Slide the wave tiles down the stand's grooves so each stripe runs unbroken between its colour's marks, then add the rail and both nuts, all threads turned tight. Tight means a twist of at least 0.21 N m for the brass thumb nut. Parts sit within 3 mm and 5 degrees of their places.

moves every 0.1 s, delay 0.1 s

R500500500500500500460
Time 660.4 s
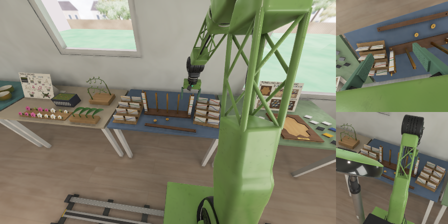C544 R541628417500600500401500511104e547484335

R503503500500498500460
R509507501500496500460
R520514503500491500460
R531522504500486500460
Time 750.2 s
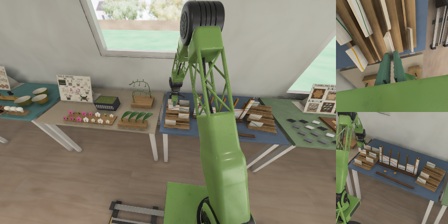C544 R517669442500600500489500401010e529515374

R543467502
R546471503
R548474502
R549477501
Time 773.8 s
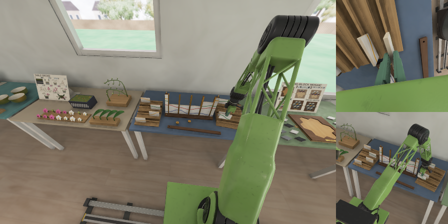C544 R631683427500600500475500403010e606522372

R472457511
R470458511500499500500
R468460513500498500500
R467461513500497500500
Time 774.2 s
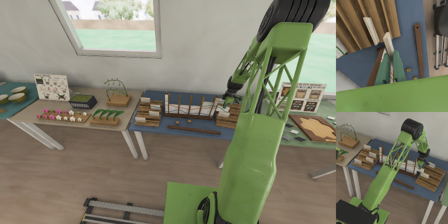C544 R620664432500600500476500403010e594510365

R465463514500497501500
R464465515500497501500
R463467516500497500500
R462468517500497500500
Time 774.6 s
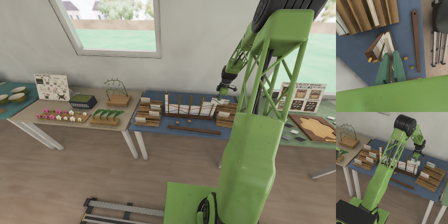C544 R604648438500600500481500402010e583503359

R460470518500497500500
R459473518500497500500
R457479519500496500500
R456486521500496501500
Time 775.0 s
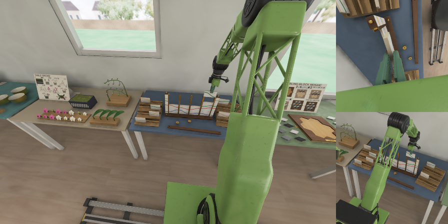C544 R587635445501600500485500401010e571499357

R459501520
R466513516
R479517510
R491514504500500500500
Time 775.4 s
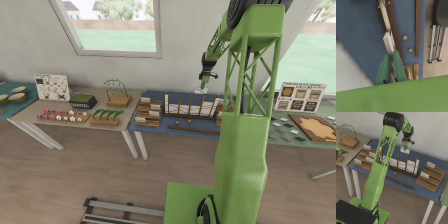C544 R570634453500600500489500401010e562501361

R498508500
R500504500
hold
hold
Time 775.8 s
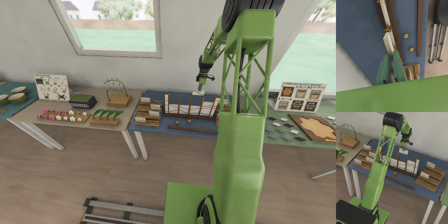C544 R568638454500600500489500401010e561503364

hold
R500502500501500500500
R501506500502500501500
R501508500
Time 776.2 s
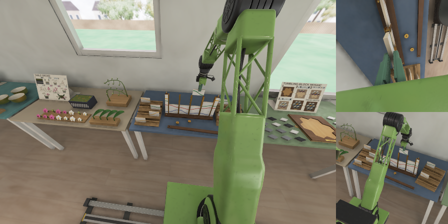C544 R568639454500600501489501401010e561503364

R500509500
R499512500
R500517500
R500528500
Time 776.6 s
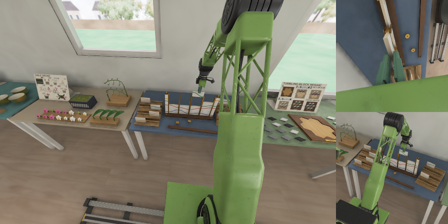C544 R568644454499600502489501401010e562505366

R500538501
R500543500
R500542500500500500504
R500535501
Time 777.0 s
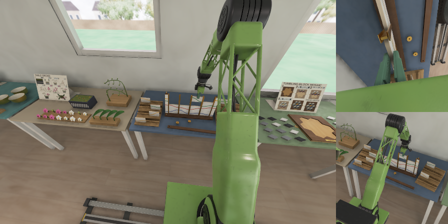C544 R568660454499600501489501401010e562512373

R500524500
R500513500501500500500
R500509500500500500518
hold
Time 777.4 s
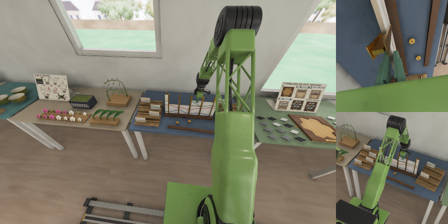C544 R568670454499600502489502401012e563518379

hold
R500500500
hold
hold
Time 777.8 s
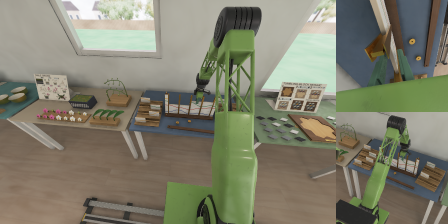C544 R568671454499600501489501401028e563518380

hold
R500493500
R500485499
R500476494
R500472487
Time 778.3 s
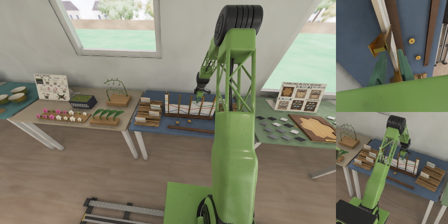C544 R568667454499600502489501401028e563516378

R506471474
R514474462500501500500
R528483462500502500500
R541491470499503500500
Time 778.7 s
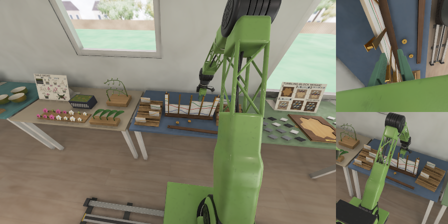C544 R571656444499600502488502401028e564506366

R550500480499503500500
R554505486499503500500
R555509493499504499500
R555512498499504499500
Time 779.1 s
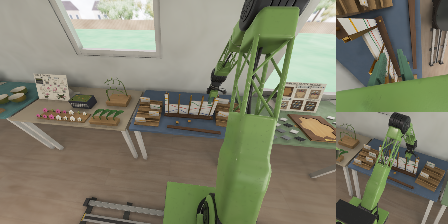C544 R591654434499600501484501401028e576502361

R553515502499503499500
R552518505500503500500
R550523509500503500500
R547526512500502499500
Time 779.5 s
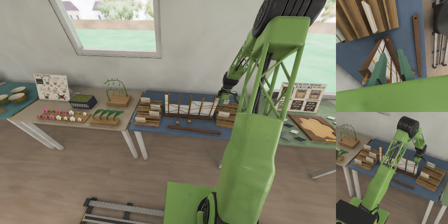C544 R614661434499600500479500402028e591509364

R542532516500502499500
R537537518
R529541516
R521541514
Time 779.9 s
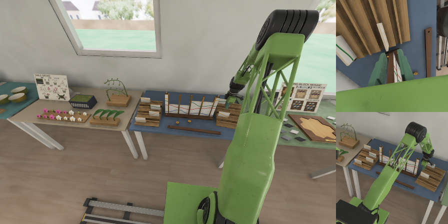C544 R633674441500600500476500403028e604522373

R511532508
R504521504
R500509501
R500504500
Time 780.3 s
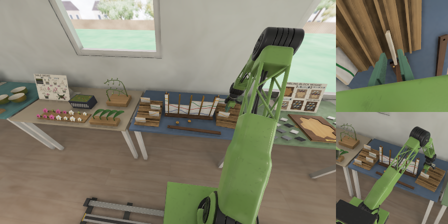C544 R639688445500600500476500403028e610533380

hold
hold
hold
R500505500
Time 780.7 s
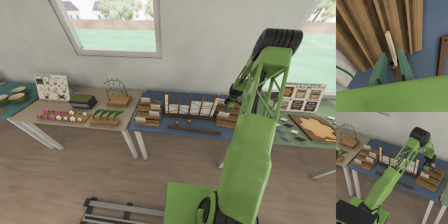C544 R639689445500600500476500403028e610534381

R500510500
R500515500
R500516499
R500512500
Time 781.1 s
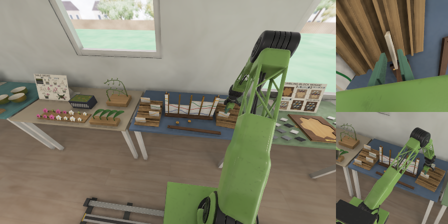C544 R639693445500600500476500403028e611536383

R500507500
R500503500
hold
R500500500500500500479
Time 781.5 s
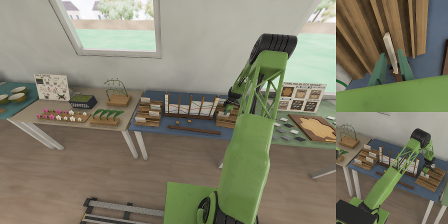C544 R639697444500600500476500403028e612538384

R499500500
hold
hold
hold
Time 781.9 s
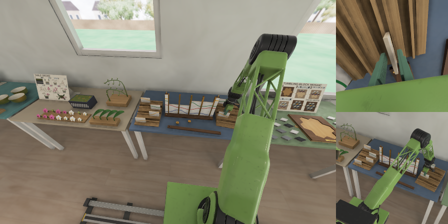C544 R639697444500600500476500403022e611539384

hold
hold
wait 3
R500494500
R500487500
